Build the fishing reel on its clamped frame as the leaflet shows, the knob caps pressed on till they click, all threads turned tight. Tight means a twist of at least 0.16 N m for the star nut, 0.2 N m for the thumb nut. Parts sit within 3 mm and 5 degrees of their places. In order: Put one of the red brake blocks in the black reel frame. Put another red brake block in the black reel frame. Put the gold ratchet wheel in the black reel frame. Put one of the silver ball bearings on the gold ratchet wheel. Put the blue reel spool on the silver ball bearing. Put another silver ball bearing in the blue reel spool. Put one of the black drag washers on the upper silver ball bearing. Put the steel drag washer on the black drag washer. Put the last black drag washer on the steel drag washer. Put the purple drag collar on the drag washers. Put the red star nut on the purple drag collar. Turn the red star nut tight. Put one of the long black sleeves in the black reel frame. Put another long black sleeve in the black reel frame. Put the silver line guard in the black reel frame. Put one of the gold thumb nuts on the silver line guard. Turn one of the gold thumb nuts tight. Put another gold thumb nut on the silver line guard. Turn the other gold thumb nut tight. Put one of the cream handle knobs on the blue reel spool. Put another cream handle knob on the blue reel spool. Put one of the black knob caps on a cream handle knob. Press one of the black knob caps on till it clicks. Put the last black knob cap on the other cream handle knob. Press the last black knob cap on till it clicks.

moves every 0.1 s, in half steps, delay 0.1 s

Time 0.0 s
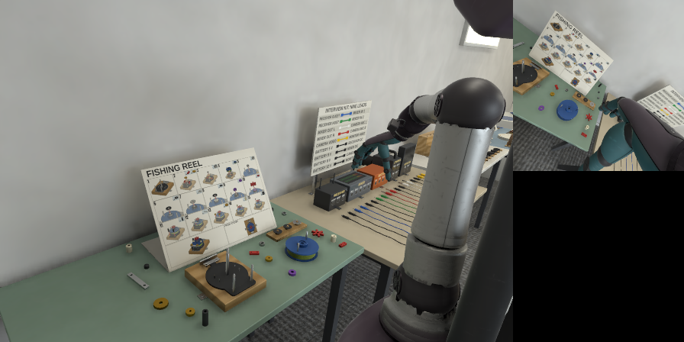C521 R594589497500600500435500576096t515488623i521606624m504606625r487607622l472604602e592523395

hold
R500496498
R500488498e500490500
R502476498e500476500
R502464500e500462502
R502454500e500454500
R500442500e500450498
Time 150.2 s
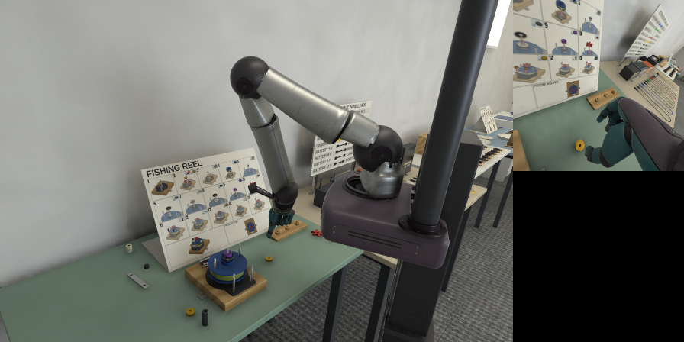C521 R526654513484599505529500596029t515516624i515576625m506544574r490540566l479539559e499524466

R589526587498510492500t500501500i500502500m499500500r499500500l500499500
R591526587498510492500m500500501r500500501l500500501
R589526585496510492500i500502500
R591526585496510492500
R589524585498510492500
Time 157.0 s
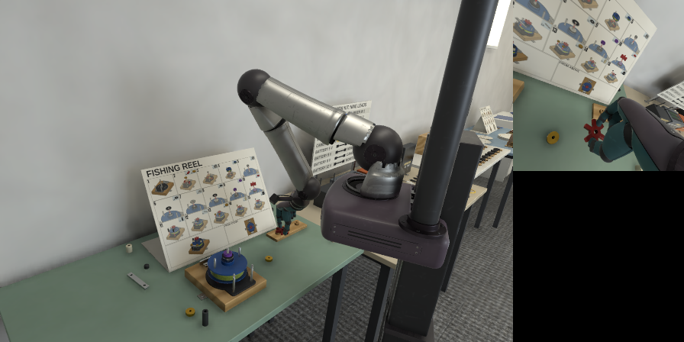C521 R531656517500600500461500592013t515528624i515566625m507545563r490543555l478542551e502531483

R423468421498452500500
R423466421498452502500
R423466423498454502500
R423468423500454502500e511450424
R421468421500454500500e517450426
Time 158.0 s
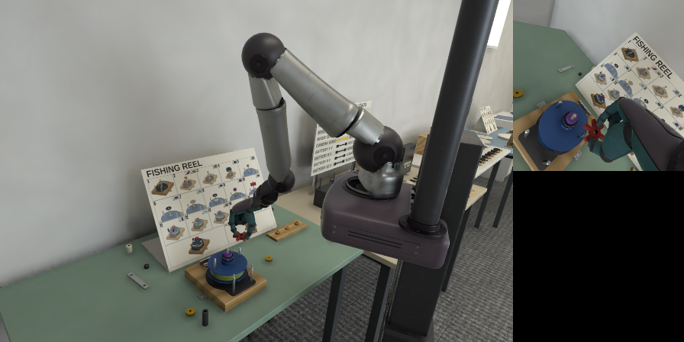C521 R493643481500600500408500540013t515528624i515566625m507545563r490543555l478542551e507508450

R456504458498474500500e500500486
R472516474500482500500e490516494
R490518488
hold
hold
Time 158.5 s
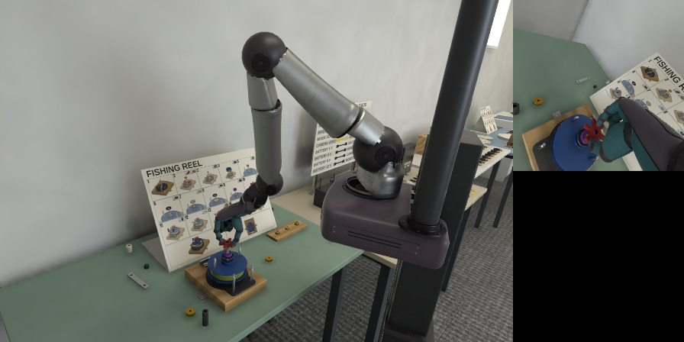C521 R487645475500600500404500528013t515528624i515566625m507545563r490543555l478542551e506509447

hold
hold
hold
R504500504
hold
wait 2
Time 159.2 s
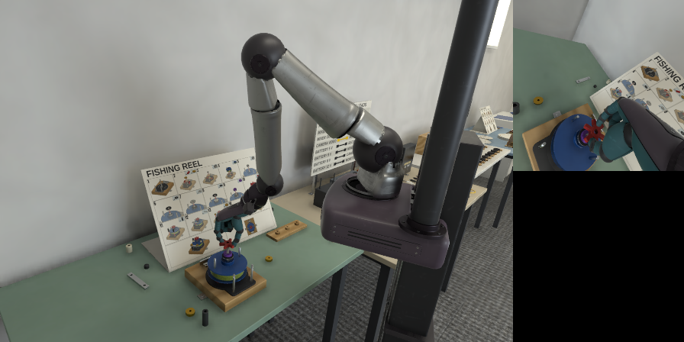C521 R487645475500600500404500528013t515528624i515566625m507545563r490543555l478542551e506509448

R502498502
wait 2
R504500502
R504502502
R504506502
R502508502
R502512502
R502512500
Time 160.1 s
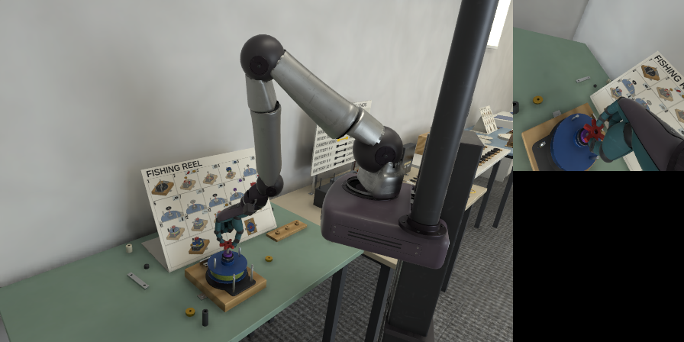C521 R487646475500600500404500528013t515528624i515566625m507545563r490543555l478542551e505511448

R504514500
R502512500
R502512502
R502512502
hold
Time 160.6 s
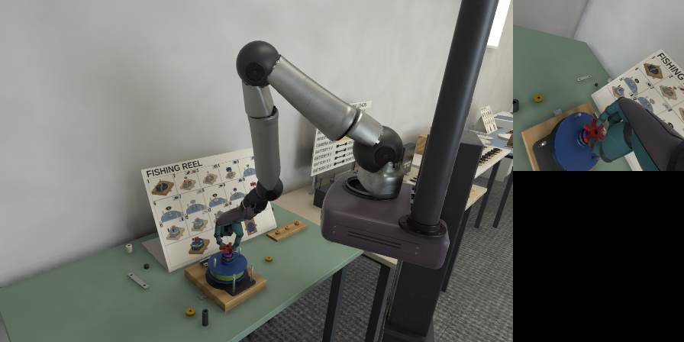C521 R487649475500600500404500528013t515528624i515566625m507545563r490543555l478542551e503514448

R502504502
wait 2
Rt500507499i501495499
Rt500501500i500499500
Rt500498500i500502500
Rt500497500i500504500
Rt500494500i500507500m500499502r500499502l500499501
Rt499493500i499508501m500499506r500498504l500498504
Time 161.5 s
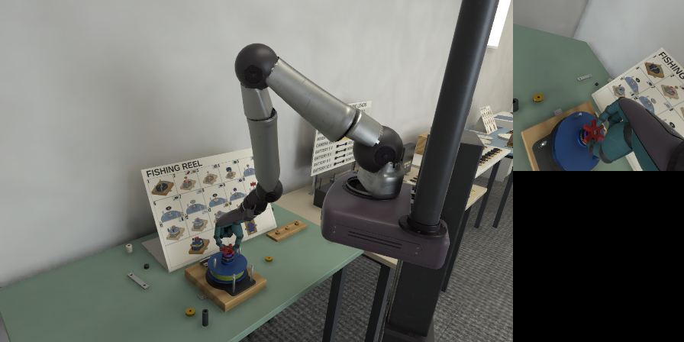C521 R487650475500600500404500528016t516525624i516567625m507545563r490543555l478542551e502515448

Rt499494500m500498507r500497505l501497504
R504496500t500498500i500502500m500500506r500499506l501499505
R504484500m500500505
R502472500t500501500r500501503l500500503
R502464500r500500502
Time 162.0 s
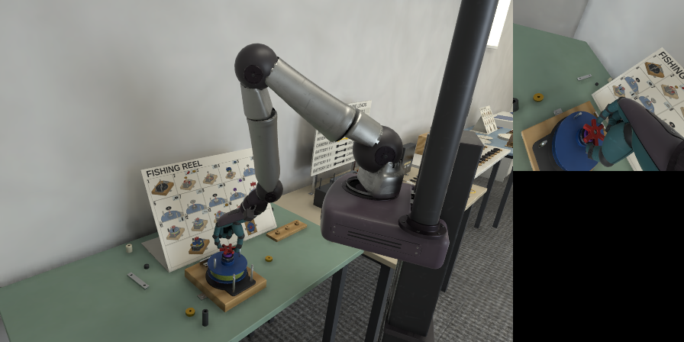C521 R487649475500600500404500528026t515518624i515574625m507543573r490541563l479540557e504513448

R502464500r500500502l500500502
R502474500m500500501
Rr500499501
R504496502r500499501
hold
